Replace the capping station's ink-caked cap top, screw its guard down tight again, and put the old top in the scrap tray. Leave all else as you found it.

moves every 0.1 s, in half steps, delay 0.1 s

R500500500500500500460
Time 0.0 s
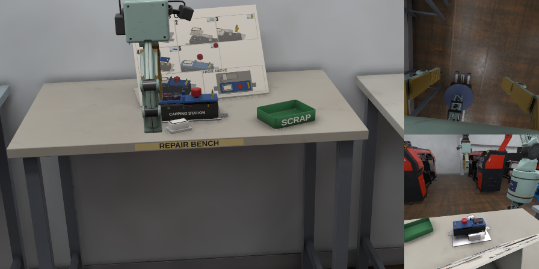C521 R473611567500600500505500400176e405430576

R503502516500502500460
R504504540500502500460
R509508575500512500460
R512510604500524500460
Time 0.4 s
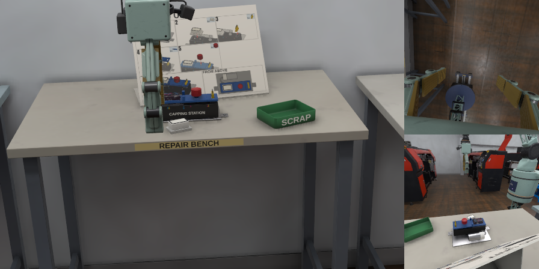C521 R473612575500600500500500400137e406431581

R516512622500538500460
R515514624500550500460
R514514623502558499460
R513514625504560498460
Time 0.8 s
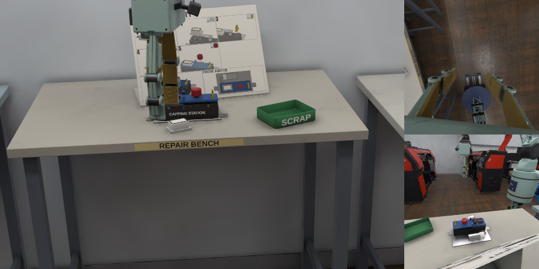C521 R477615601500600498465498406080e410434597

R513514625504562498460
R516514626504562498500
R514516627504562498500
R514514627506562498500
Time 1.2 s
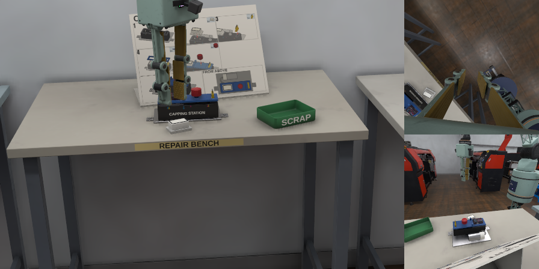C521 R480618629500600497426498432040e413438614

R514514627506562498500
R515514629506562499500
R516514628504562500500
R516514626504564498500
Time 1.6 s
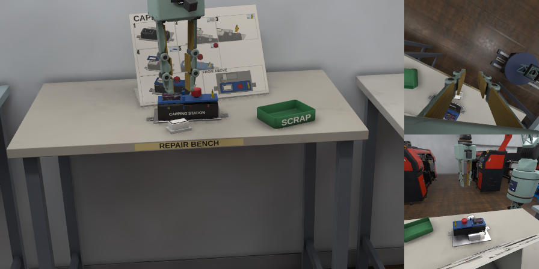C521 R483621656499600498404499473040e415445630

R515516629504564498500
R515516629506562498500
R516514628506562498500
R516514628504564498500
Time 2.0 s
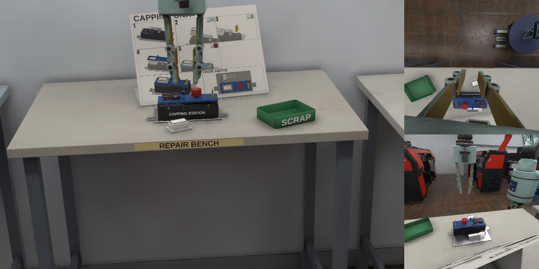C521 R486624684499600498402499521040e416453647

R516514628503560497500
R516516628503556497500
R513516621506546498500
R513520606506530498500
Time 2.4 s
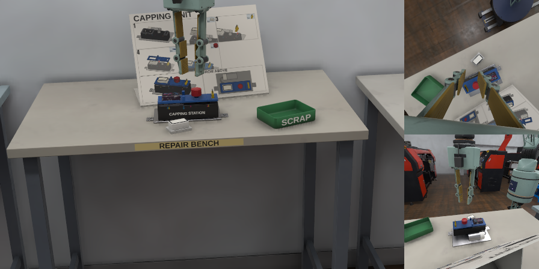C521 R490627712499600498419501558040e417465662

R511520576506516498500
R507522545
R504518518
R502512506504500498500
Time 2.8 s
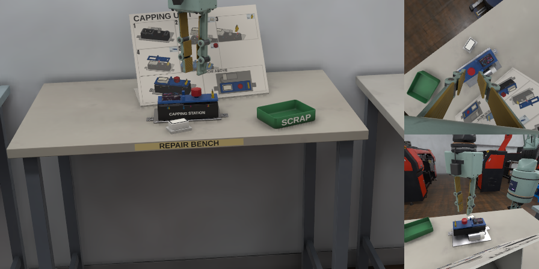C521 R491631723500600499423500564040e418472669

hold
hold
hold
hold
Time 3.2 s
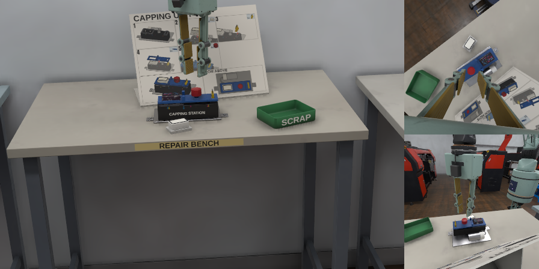C521 R491632723500600500423500564040e419472669

R500504500
R501520497500502500500
R501538497500506500500
R501552497500508500500
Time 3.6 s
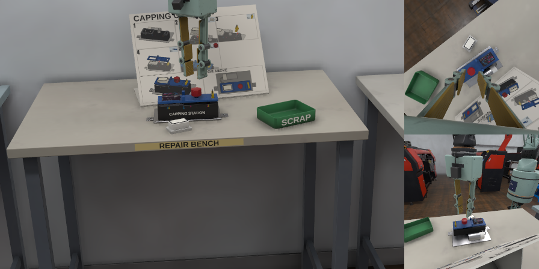C521 R491636723500600500425500566040e420474670

R499554498500506500500
R500542500
R500524500
R500512500
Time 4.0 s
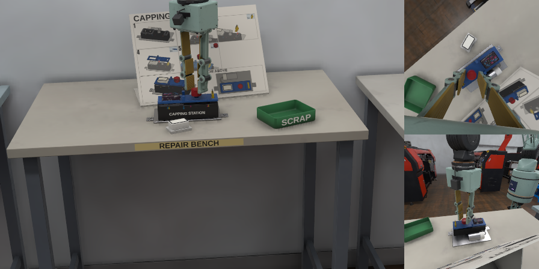C521 R491645723500600500427500568040e423479672

R500506500
hold
R500500500
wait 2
R500500500500502500460
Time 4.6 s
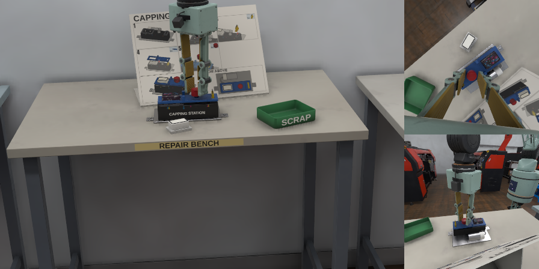C521 R491646723500600500427500568040e423480672

hold
hold
hold
hold
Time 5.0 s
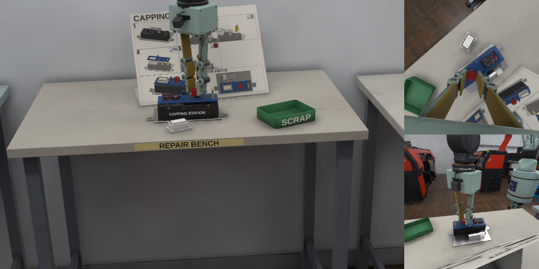C521 R491646723500600500427500569029e423480672

hold
R500500500500480500500
R500500500500448500500
R500500500500428500500
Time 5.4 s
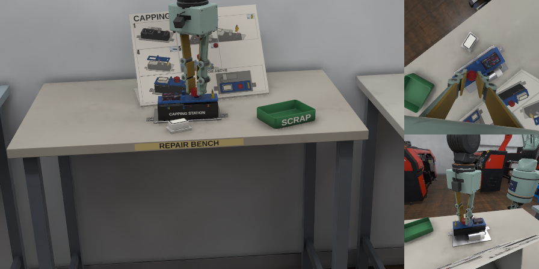C521 R491646723500600500416500554028e423480672

R500500500500420500500
R500500500500420500500
R500500500500420500500
R500500500500420500500
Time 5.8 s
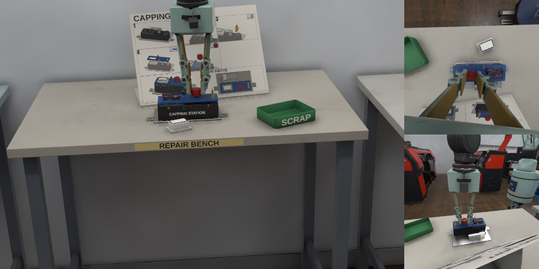C521 R491646723500600500400500497028e423480672

R500500500500420500500
R500500500500420500500
R500500500500420500500
R500500500500420500500
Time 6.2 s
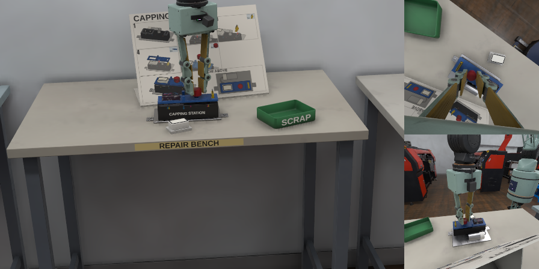C521 R491646723500600500420500440028e423479672

R500500500500422500500
R500500500500422500500
R500500500500420500500
R500500500500420500500
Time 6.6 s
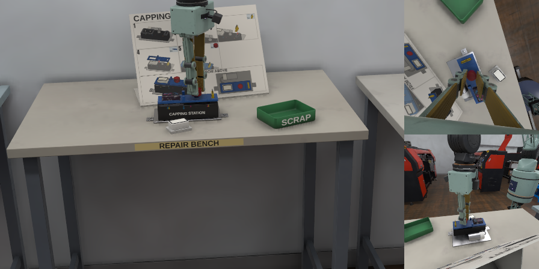C521 R491646723500600500468500405028e423479672

R500500500500420500500
R500500500500420500500
R500500500500420500500
R500500500500420500500
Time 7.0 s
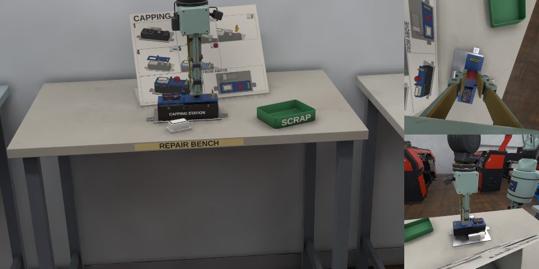C521 R491646722500600500528500404028e423479672

R500500500500422500500
R500500500500422500500
R500500500500420500500
R500500500500420500500
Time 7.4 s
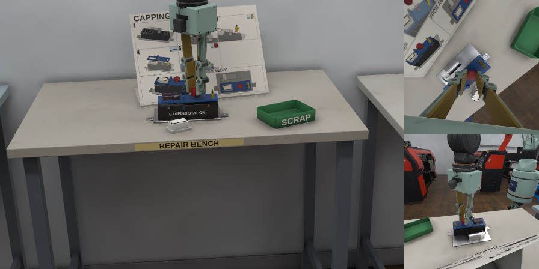C521 R491646722500600500578500437028e423479672

R500500500500420500500
R500500500500420500500
R500500500500420500500
R500500500500420500500
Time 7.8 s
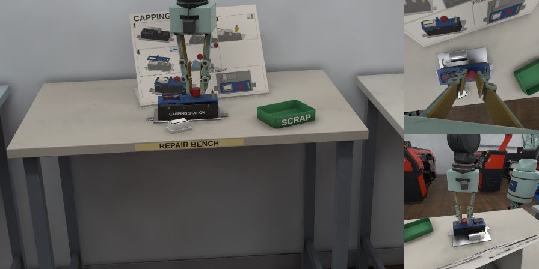C521 R491646722500600500600500493028e423479672

R500500500500420500500
R500500500500420500500
R500500500500422500500
R500500500500422500500
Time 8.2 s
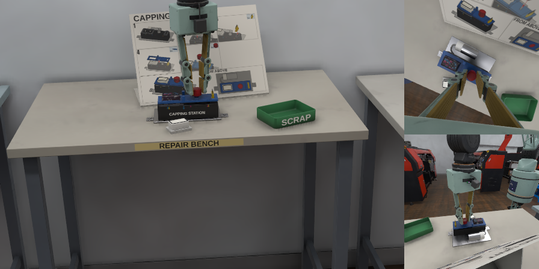C521 R491646722500600500586500551028e423480672

R500500500500420500500
R500500500500420500500
R500500500500420500500
R500500500500420500500
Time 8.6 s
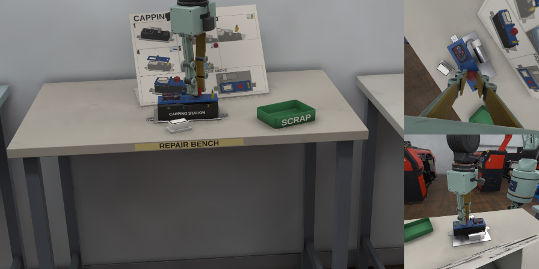C521 R491646722500600500542500591028e423480672

R500500500500420500500
R500500500500420500500
R500500500500420500500
R500500500500420500500
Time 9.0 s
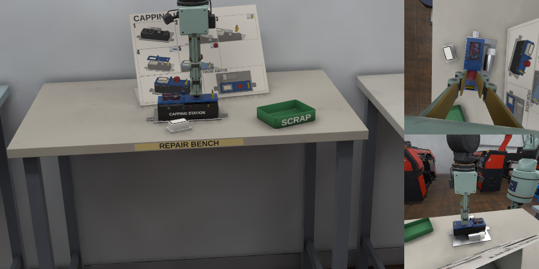C521 R491646723500600500482500598028e423480672

R500500500500438500500
R500500500500472500500
R500500500500494500500
hold
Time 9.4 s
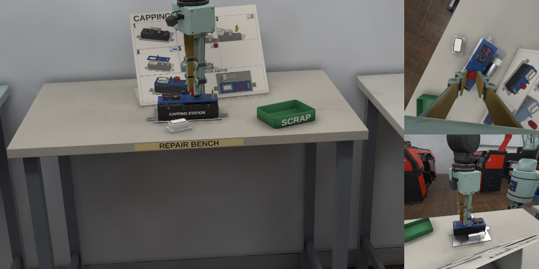C521 R491646723500600500456500590028e423480672

hold
R500500500500502500510
R500500500500508500508
R500500500500534500500
R500500500500564500500
R500500500500578500500
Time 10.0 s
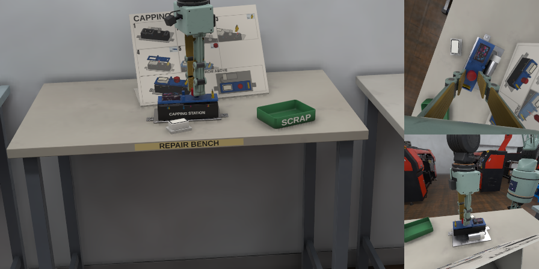C521 R491646723500600500480500598037e423480672

R500500500500580500500
R500500500500580500500
R500500500500580500500
R500500500500580500500
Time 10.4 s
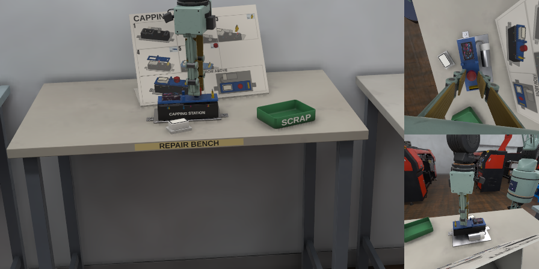C521 R491646723500600500540500592037e423480672

R500500500500580500500
R500498500500578500500
R500498500500578500500
R500500500500578500500
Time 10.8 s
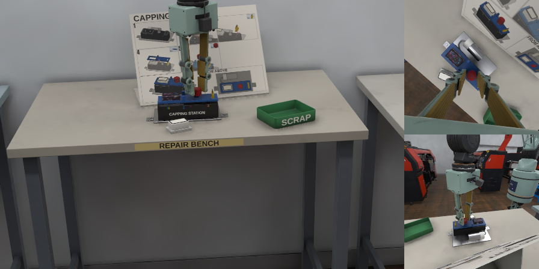C521 R491646722500600500585500553037e423479672

R500502500500580500500
R500500500500580500500
R500500500500580500500
R500500500500580500500
